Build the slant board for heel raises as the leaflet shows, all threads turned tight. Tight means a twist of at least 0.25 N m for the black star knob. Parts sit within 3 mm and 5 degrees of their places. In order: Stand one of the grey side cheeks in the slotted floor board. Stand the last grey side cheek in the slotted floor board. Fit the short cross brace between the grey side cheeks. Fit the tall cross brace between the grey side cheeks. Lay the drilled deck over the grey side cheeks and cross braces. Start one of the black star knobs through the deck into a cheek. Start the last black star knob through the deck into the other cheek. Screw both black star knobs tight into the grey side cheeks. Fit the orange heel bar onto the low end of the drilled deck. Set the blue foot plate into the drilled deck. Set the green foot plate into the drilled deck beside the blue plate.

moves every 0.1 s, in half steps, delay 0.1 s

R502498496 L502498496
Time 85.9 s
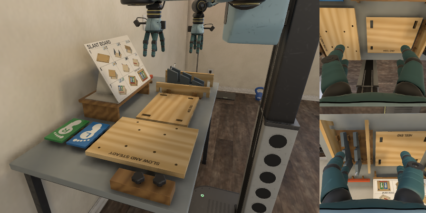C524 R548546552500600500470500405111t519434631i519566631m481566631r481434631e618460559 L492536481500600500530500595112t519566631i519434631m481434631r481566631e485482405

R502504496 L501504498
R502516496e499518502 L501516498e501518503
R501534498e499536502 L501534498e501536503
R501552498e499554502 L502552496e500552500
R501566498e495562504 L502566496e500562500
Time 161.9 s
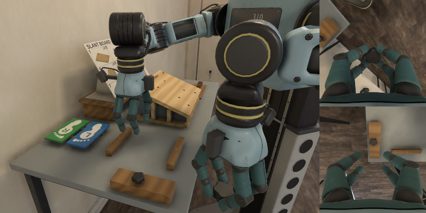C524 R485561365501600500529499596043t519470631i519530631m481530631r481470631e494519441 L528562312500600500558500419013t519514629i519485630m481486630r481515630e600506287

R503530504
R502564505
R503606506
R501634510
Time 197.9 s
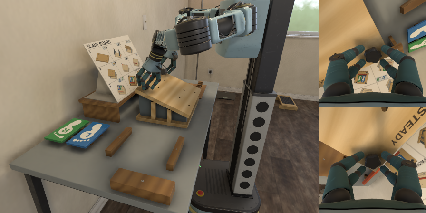C524 R503576552467594510414475455033t519475631i519525631m481525632r481476631e539503618 L482576482468594511435486425033t519525631i519475631m481475631r481525631e525513405

R502498501528418490500 L502500501530416491500
R502498501 L502498501
L502498501505486498500
hold
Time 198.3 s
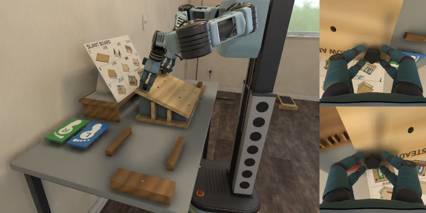C524 R503576552467594510450492414033t519475631i519525631m481525632r481476631e538499617 L482576482468594511485506401033t519525631i519475631m481475631r481525631e525516405

hold
R502500501499502502500t500506500i500494500m500494500r500505500 L502500501499502502500t500494500i500506500m500506500r500494500
R502500501499506502500t500510500i500490500 L502500501497504501500t500498500i500503500m500503500r500497500
R502502501497510501500t500505500i500495500m500494499r500505500 L502502501497510501500t500493498i500511497m500511497r500489497
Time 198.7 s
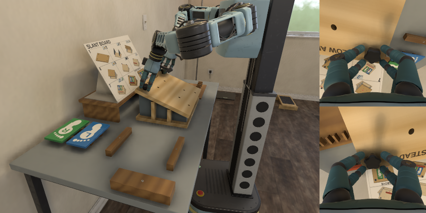C524 R503576552467594510451492413028t519478631i519522631m481522632r481478631e538499617 L482576482467594511487507401028t519522631i519478631m481478631r481522631e525516405

R500502500495520502500t500505500i500495500m500494500r500505500 L503502499492520502500t500495500i500505500m500505500r500495500
R500502500481556505500t500503500i500499500m500495500r500505500 L501500498480558507500
R502500501466594511500t500505498i500493498m500493498r500506498 L502500501466598511500t500497501i500497501m500497501r500502501e494484503
R502500501456626514500t500508496i500487495m500488495r500512495 L502500501456630514500t500498499i500504499m500504499r500495499
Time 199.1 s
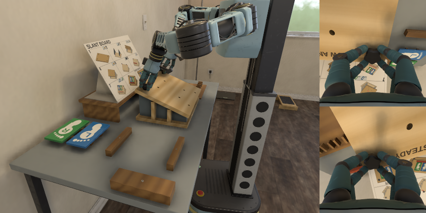C524 R503576552468594511437487423018t519484631i519518631m481517632r481482631e538500617 L482576482467594510470500405018t519517631i519482631m481483631r481518631e525516405

R502500501450640516500t500511495i500482492m500483492r500517492 L502500501448646515500t500493497i500514495m500513495r500486495
R500498500448646515500t500511495i500481491m500482491r500517492e504532505 L502498501447652517500t500488494i500522490m500522490r500478490e493478505
R502498501448648515500t500513495i500479490m500480490r500520491 L502498501446652516500t499488494i500521490m500522490r500478489
R502498501448648515500 L502496501447652517500r500479490
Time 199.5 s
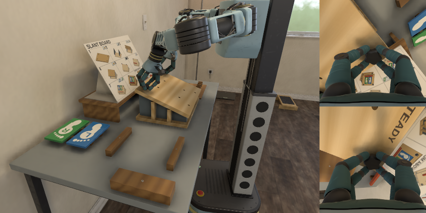C524 R503576552468594510405468492012t519486630i519514630m481514630r481485630e539506618 L482577482468594510413475456010t519513629i519487629m481485630r481515630e524513405

R502498501450648516500t499514495m500480491r500521491 L502496501447654517500t499490496e491474509
R502498501450648516500i500480491 L504496502447654517500
R502498501449650518500 L504496502447654517500
R502498501449650518500 L504496502447654517500
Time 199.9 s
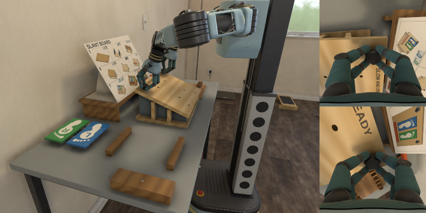C524 R503576552468594510435470570011t519486630i519514630m481514630r481485630e540511619 L482577482468594510416467542010t519513629i519487629m481486630r481515630e523509406

R502498501449648518500 L504496502447654517500e492476507
R502498501447648517500 L504496500447654517500
R502498501447648517500 L504496500447652517500
R501498503448648515500t499512495i500481491m500481491r500519491e511532501 L506496501446652516500e492472507
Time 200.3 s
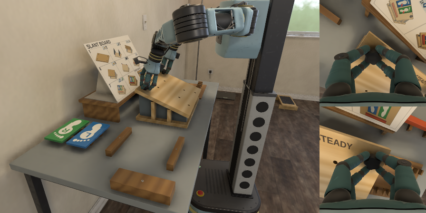C524 R503577552468594510510493599011t519487630i519514630m481514630r481485630e542517620 L482577482468594510480483597010t519513629i519487629m481486630r481515630e522505407

R501498503450648516500 L506496501446654516500
R501498503450648516500t499511495i500482492m500482492r500518492 L506496501446654516500
R502498501450648516500 L504496500447654517500e496472507
R504498502448648515500 L504496500447654517500
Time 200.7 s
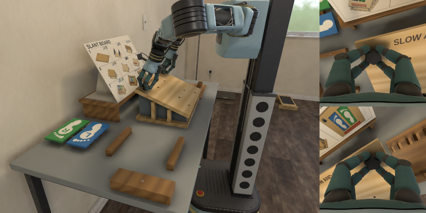C524 R503577552468594510578520560011t519487630i519514630m481514630r481485630e544523620 L482577483467594510559512580010t519513629i519487629m481486630r481515630e521501408

R504498502448648515500 L505496498447654517500
R504498502448650515500 L505496498446654516500
R504498502450650516500 L505496498446652516500e495470513
R502498501450650516500 L505496498446652516500
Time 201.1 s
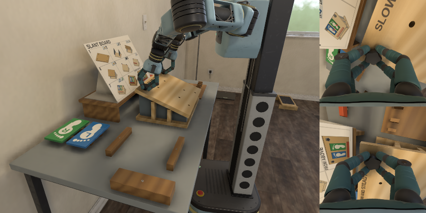C524 R503577552468594510592534478011t519487630i519514630m481515630r481486630e546529619 L482577483467594510594533503010t519513629i519487629m481486630r481515630e521497409

R502498501450648516500i501481491m501481491e513540489 L505496498447652517500
R502498501449648518500 L505496498447654517500
R502498501450640516500 L504496497450646516500
R502498501464604512500 L504496497462606511500
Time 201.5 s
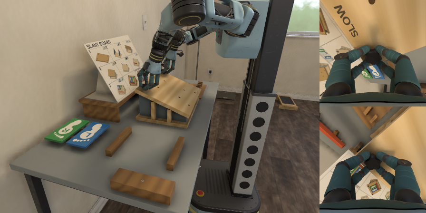C524 R503577552467594510542524412011t519487630i519515630m481515630r481486630e549536617 L482577483467594511559529425010t519513629i519487629m481486630r481515630e520493411

L503496499478562506500
hold
hold
hold
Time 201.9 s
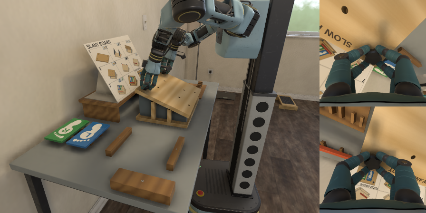C524 R503577552467594510507513401011t519487630i519515630m481515630r481486630e551540615 L482577483468594511527520406010t519513629i519487629m481486630r481515630e520491412

hold
Rt500505498i500490496m500490496r500509496 L503496499500496500500t500495498i500510496m500510496r500490496
R502496501502496501500t500499500i500499500m500499500r500499500 L503496499500494500500t500499500i500499500m500499500r500499500
R502496501503490499500t500498500i500502500m500502500r500498500 L503496499503490499500t500502500i500498500m500498500r500502500
R502496501508478498500t500496500i500503500m500504500r500496500 L503496499507480499500t500504500i500496500m500497500r500504500e500498500
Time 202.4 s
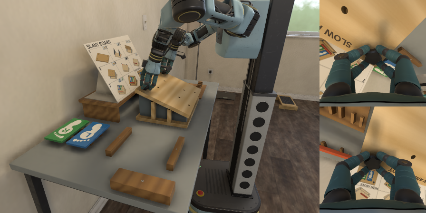C524 R503577552467594510507513401013t519486630i519516630m481515631r481485630e551540615 L482577483468594511527520406011t519513629i519486630m481485630r481515630e520491412

R503498499519442495500t500492500i500507499m500507499r500493500 L503496499519444495500t500507500i500493500m500494500r500507500
R503498499533404491500t499490501i500507500m500509500r500492501 L504496500533404491500t499509501i500491501m500493500r500509500
R503498499543372487500t499493501i500507500r500494501 L504496500544374486500t499509502i500492501r500506501
R503496499550358484500i500503501m500503501 L503498499549358486500t499504501i500496501m500497501
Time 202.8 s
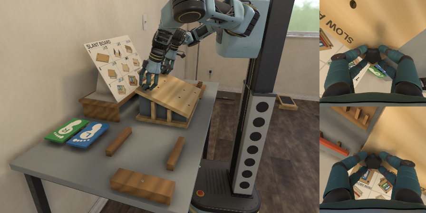C524 R503576552467594510531521407027t519479630i519522630m481522630r481479630e550538616 L482577483467594510549526417025t519520630i519480630m481479630r481521630e520491411

R503496499552354485500 L503498499552354485500e504526489
R503498499552352485500i500499500 L503498499552352485500
R503498499552352485500i500499500 L503498499552352485500
R503498499552352485500 L503498499552352485500
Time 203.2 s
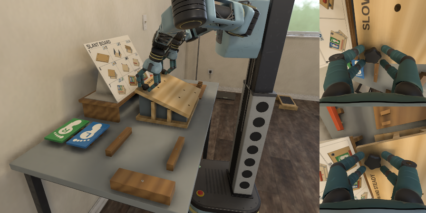C524 R503576552467594510587534464034t518475631i519525631m481525631r481476631e547531618 L482577482467594510593534485033t518525631i519475631m481476631r481525631e521496409

R502498501552352485500 L503498499552352485500e503524495
R502498501552352485500e485458503 L502498501552352485500
R502500501552352485500 L502498501552352485500
R503498499553352483500 L502498501552352485500
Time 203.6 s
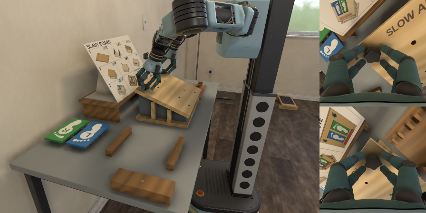C524 R503576552467594510585525547033t518475631i519525631m481525631r481476631e545525619 L482576482467594510574519564033t518525631i519475631m481476631r481525631e521500408

R503500499553352483500 L503500499552354485500
R503498499553352483500 L501500498550354484500e503524495
R502498501550352484500 L503500499550354484500
R502498501550352484500 L502498501550352484500
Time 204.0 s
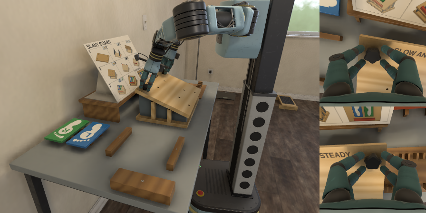C524 R503576552468594511523497597033t518475631i519525631m481525631r481476631e542519619 L482576482468594510504491599033t518525631i519475631m481476631r481525631e522504407

R502498501550352484500e489460499 L502498501552352485500e504518500
R502498501552352485500 L502498501552352485500
R503498499552352485500 L503500499552352485500
R503498499552352485500 L503500499552352485500
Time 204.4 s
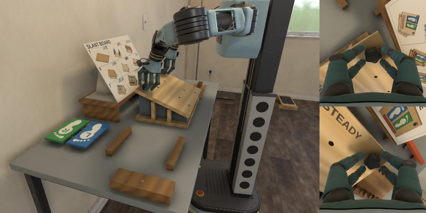C524 R503576552468594510446473579033t518475631i519525631m481525631r481476631e541513619 L482576482468594510431469566033t518525631i519475631m481476631r481525631e523507406

R503500499550352484500 L502500501552352485500e503520499
R502500501550354484500 L502500501550352484500
R502500501550354484500 L502498501550352484500
R502498501552352485500e492458493 L502498501552352485500
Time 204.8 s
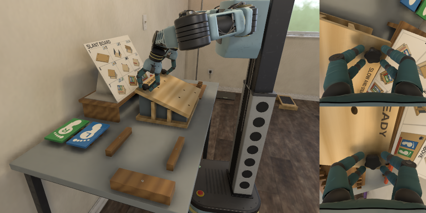C524 R503576552467594510406467506033t518475631i519525631m481525631r481476631e539507619 L482577482468594510406469486033t518525631i519475631m481476631r481525631e524510405

R502498501552352485500 L503498499552352485500
R503498499549358486500 L503500499549360486500e504514497
R502498501536398488500 L503500499536398488500
R502498501522442494500 L502500501522440494500
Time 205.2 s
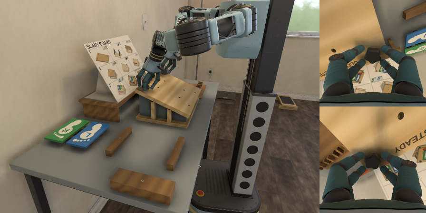C524 R503576552467594510431483429033t518475631i519525631m481525631r481476631e538501617 L482576482467594510445490417033t518525631i519475631m481476631r481525631e525514405

L502498501
R502500501503492499500
R503500499
hold
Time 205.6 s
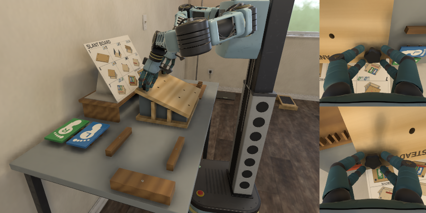C524 R503576552467594511451493413033t518475631i519525631m481525631r481476631e538499617 L482576482467594511469500405033t518525631i519475631m481476631r481525631e525514405

hold
R502500501499502502500t500511500i500488500m500488500r500512500 L500500500498502499500t500489500i500512500m500512500r500488500
R502500501497506501500 L500500500497506501500
R502502501497510501500t500506500i500494500m500494499r500505500 L502502501497510501500t500496500i500503499m500503499r500497499
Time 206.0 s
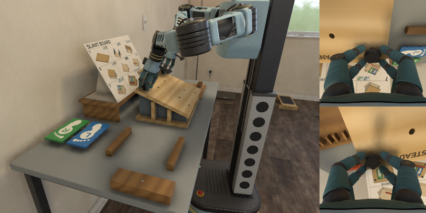C524 R503576552467594510451493413023t518480631i519520631m481520632r481480631e538499617 L482576482468594511469500405023t518519631i519480631m481480632r481520631e525514405

R500502500495520502500t500504498i500492496m500492496r500508496 L502502501494520503500t500495498i500509497m500510496r500491497
R500502500481552505500t500510495i500482491m500483491r500518491 L502502501483552506500t500488494i500519491m500522490r500480491
R500500500469590510500t500512494i500478490m500479490r500521490 L502500501469588510500t500481490i500529484m500531483r500470484
R502498501458620514500i500481491m500481492 L502498501458618514500t500488495i500519491m500521490r500480491
